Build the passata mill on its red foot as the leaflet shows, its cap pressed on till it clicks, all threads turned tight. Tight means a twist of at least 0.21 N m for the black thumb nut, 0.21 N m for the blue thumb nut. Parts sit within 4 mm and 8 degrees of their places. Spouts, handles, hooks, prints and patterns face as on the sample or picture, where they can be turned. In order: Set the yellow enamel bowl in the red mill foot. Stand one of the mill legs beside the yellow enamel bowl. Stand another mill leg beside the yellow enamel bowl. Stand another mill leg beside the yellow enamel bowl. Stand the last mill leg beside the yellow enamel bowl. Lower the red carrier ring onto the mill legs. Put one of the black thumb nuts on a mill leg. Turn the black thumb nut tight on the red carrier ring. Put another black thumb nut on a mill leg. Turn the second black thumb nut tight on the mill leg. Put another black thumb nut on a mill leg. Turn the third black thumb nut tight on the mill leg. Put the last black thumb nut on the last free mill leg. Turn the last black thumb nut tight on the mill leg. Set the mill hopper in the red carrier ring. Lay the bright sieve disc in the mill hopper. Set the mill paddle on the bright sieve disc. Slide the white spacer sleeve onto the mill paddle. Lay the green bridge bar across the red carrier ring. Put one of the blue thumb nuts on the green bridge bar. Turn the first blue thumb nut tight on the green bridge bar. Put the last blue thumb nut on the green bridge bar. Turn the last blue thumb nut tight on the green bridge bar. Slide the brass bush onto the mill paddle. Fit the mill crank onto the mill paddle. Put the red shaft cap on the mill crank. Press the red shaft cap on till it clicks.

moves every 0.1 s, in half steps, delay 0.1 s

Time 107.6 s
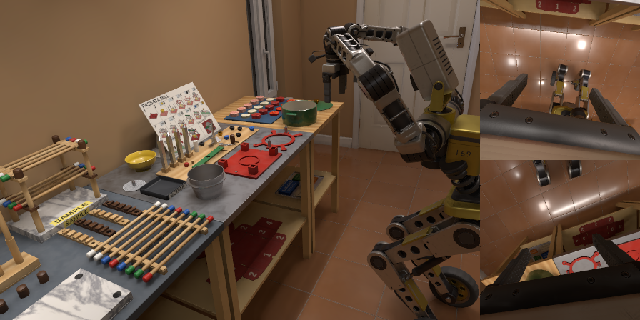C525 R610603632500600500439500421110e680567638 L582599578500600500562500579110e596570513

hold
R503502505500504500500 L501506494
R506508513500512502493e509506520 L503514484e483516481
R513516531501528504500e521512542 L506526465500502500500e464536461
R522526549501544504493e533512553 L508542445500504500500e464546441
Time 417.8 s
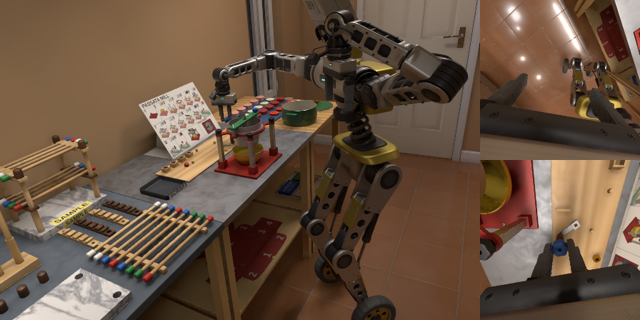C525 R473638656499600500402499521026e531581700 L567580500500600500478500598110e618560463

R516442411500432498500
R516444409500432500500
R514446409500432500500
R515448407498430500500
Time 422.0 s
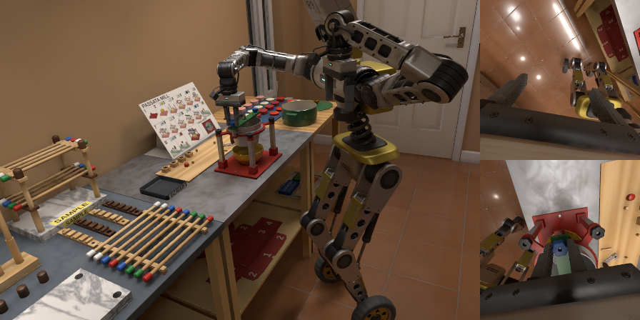C525 R484622593500600500416500554026e505568662 L567581500500600500478500598110e618560463

R498502500500610500500
R500502500500608500500
R498502500502608500500e503484496
R498502500500610500500
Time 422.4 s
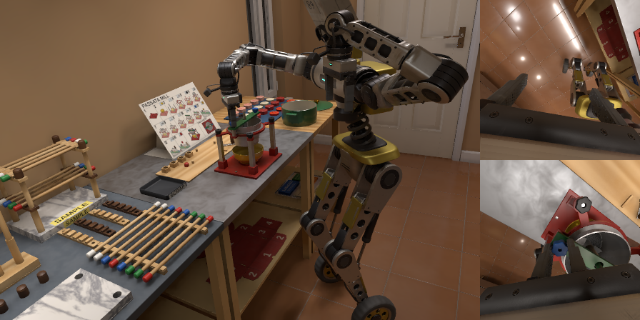C525 R484622593500600500483500599026e506566662 L567580500500600500478500598110e618560463

R498502500500610500500
R500502500500608500500
R500502500500608500500
R500502500500610500500e503484494
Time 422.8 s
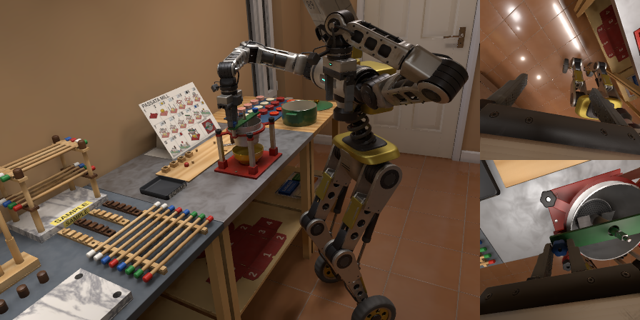C525 R484622593500600500561500579026e506563662 L567580500500600500478500598110e618560463

R500502500500606500500
R500502500500588500500
R500502500500566500500
R500502500500536500500
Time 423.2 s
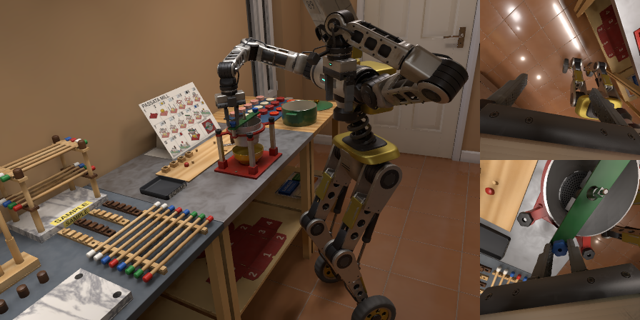C525 R484622593500600500597500524026e507561661 L567580500500600500478500598110e618560463

hold
hold
R500502500500500500510
hold
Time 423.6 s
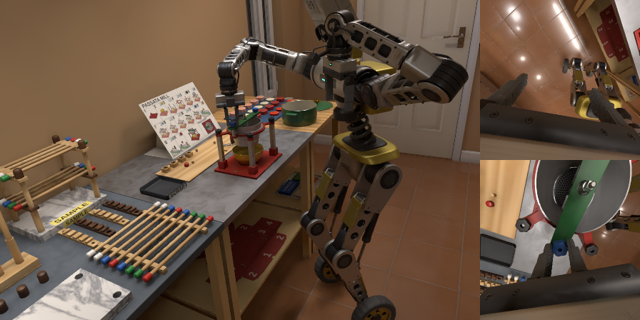C525 R484622593500600500600500508026e507560661 L567580500500600500478500598110e618560463

hold
hold
R500498500500494500500
R500500500500464500500
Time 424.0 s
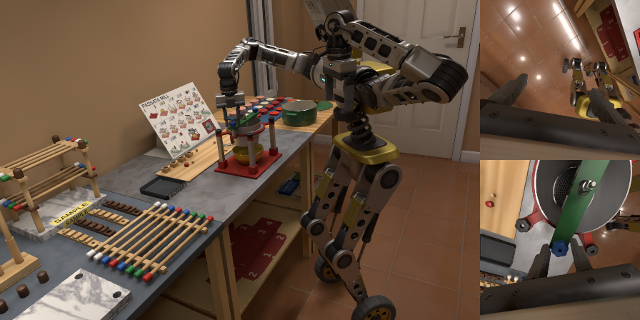C525 R485622593500600500600500508036e507560661 L567580500500600500478500598110e618560463

R498500500500430500500
R498500500500408500500
R500500500500396500500
R500500500500392500500e500506502
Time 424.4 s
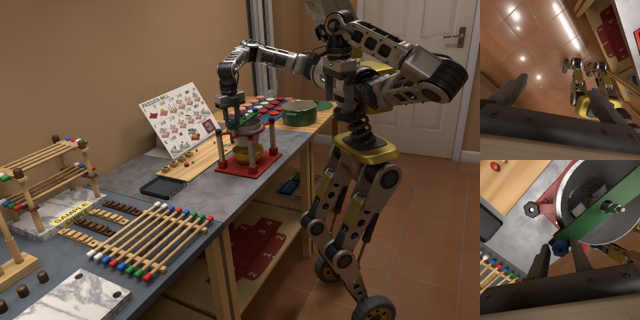C525 R484622592500600500580500560036e506562661 L567580500500600500478500598110e618560463

R500500500502390500500
R500500500500390500500
R500500500500392500500
R500500500500392500500
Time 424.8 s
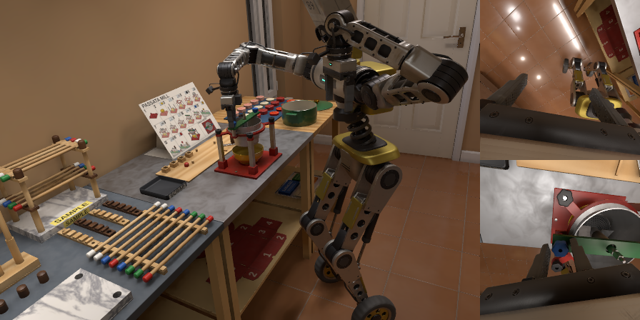C525 R484622593500600500509500600036e506564661 L567580500500600500478500598110e618560463

R502500500500390500500e498506500
R500500500500390500500
R500500500500392500500
R500502500500392500500
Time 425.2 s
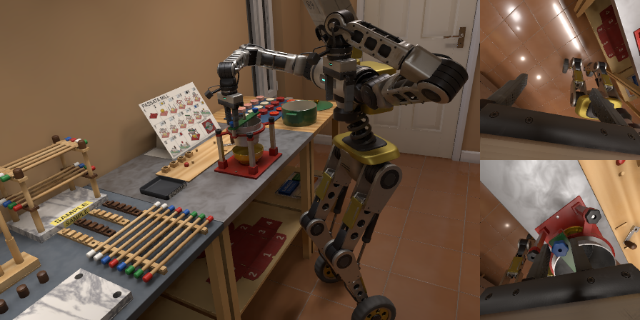C525 R484622593499600500432500573036e505566662 L567580500500600500478500598110e618560463

R500500500500392500500
R500500500500392500500e500504502
R500500500500390500500
R500500500500390500500
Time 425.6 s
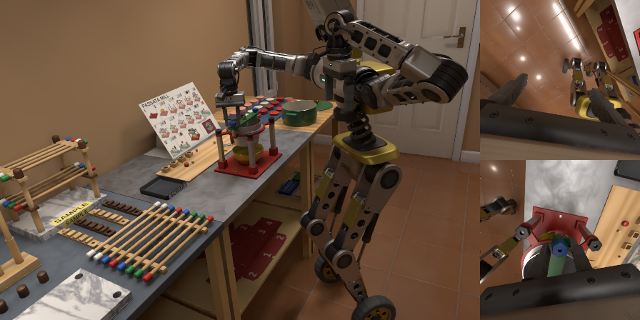C525 R484622593499600500400499499036e505569662 L567580500500600500478500598110e618560463

R500500500500392498500
R500500500500392498500
R500500500500392500500e500506502
R500500500500392500500
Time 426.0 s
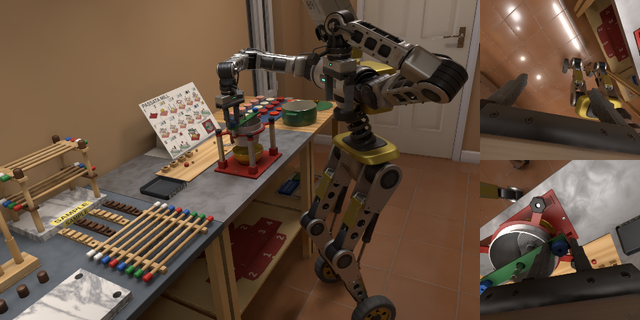C525 R484622593500600500433500426036e505571662 L567580500500600500478500598110e618560463

R500500500500390500500
R500500500500390500500
R500500500500394500500e500500500
R500500500500402500500
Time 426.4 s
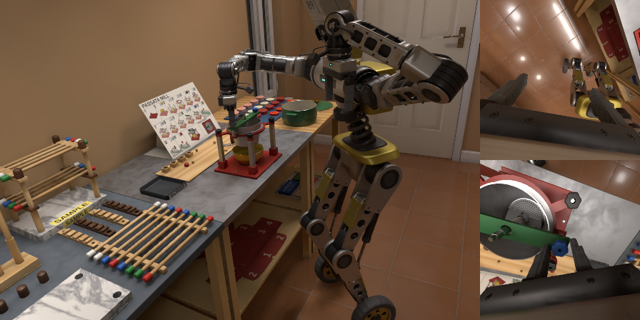C525 R484622593500600500510500401036e504573662 L567580500500600500478500598110e618560463

R500500500500416500500
R500500500500450500500
hold
R500500500500498500500
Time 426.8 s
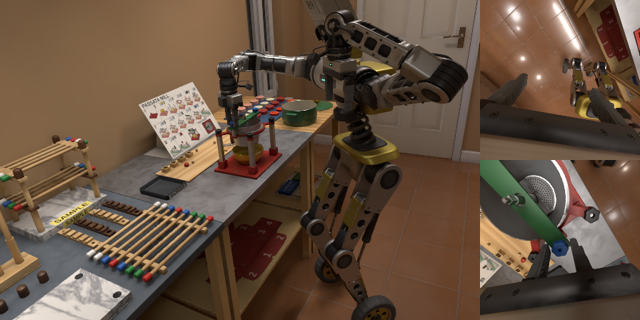C525 R484622593500600500557500418036e504573662 L567580500500600500478500598110e618560463

hold
R500500500500500500476
hold
hold
hold
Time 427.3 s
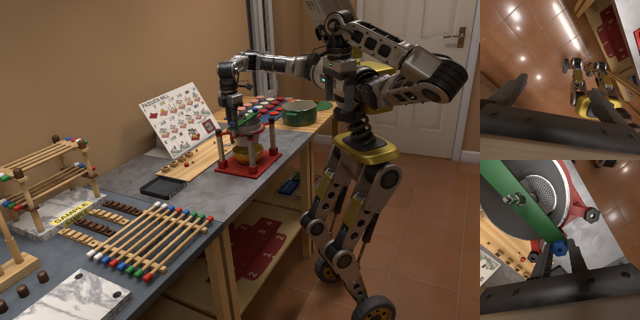C525 R484622593500600500557500418027e504573662 L567580500500600500478500598110e618560463

R500500500500504500500
R500500500500524500500
R500500500500550500500
R500500500500578500500
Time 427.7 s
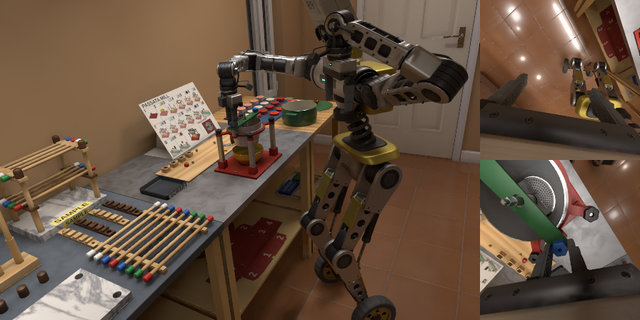C525 R484622593500600500550500414027e504573662 L567580500500600500478500598110e618560463

R500500500500598500500
R500502500500606500500e502488500
R500502500500610500500
R500502500500610500500
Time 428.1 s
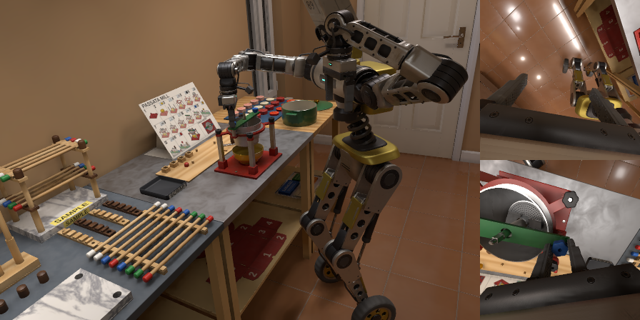C525 R484622593500600500484500401027e504572662 L567580500500600500478500598110e618560463

R500502500500608500500
R500502500500608500500
R500502500500610500500e502490500
R500502500500610500500
